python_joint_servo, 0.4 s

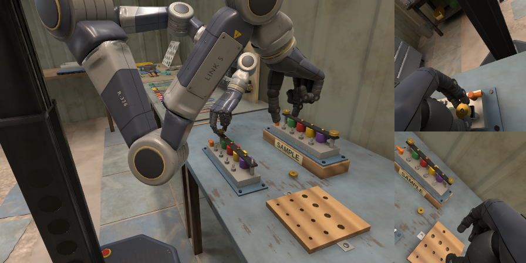R joints 50 35 -17 111 36 -110 -19, 441 -354 251, 0 0 -100, 99 17 0, 23, tips 15 21 124, 15 73 125, 7 44 74, -10 40 66, -21 39 59. L joints -6 85 -127 44 -31 80 54, 441 -26 86, 0 0 -100, 93 36 0, 16, tips 15 -31 124, 24 -60 126, 6 -63 126, -10 -43 56, -22 -42 51. Torso joints 639. Base. Camera 130 -728 425, 28 87 -41, 94 -33 -5
right.servo_j([0.869, 0.610, -0.302, 1.938, 0.636, -1.916, -0.336])
right.gripper.move(0.023)
right.move_thumb(0.015, 0.021, 0.124)
right.move_index(0.015, 0.073, 0.125)
right.move_middle(0.007, 0.044, 0.074)
right.move_ring(-0.010, 0.040, 0.066)
right.move_little(-0.021, 0.039, 0.059)
left.servo_j([-0.105, 1.478, -2.225, 0.763, -0.541, 1.400, 0.947])
left.gripper.move(0.016)
left.move_thumb(0.015, -0.031, 0.124)
left.move_index(0.024, -0.060, 0.126)
left.move_middle(0.006, -0.063, 0.126)
left.move_ring(-0.010, -0.043, 0.056)
left.move_little(-0.022, -0.042, 0.051)
torso.move(0.639)
base.move(0.000, 0.000, 0.000)

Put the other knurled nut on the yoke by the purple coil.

right.gripper.move(0.022)
right.move_middle(0.007, 0.044, 0.073)
left.servo_j([-0.008, 1.498, -2.216, 0.890, -0.500, 1.231, 1.119])
left.gripper.move(0.022)
left.move_thumb(0.015, -0.027, 0.124)
left.move_index(0.024, -0.064, 0.126)
left.move_middle(0.006, -0.067, 0.126)
left.move_ring(-0.011, -0.043, 0.055)
left.move_little(-0.021, -0.041, 0.051)
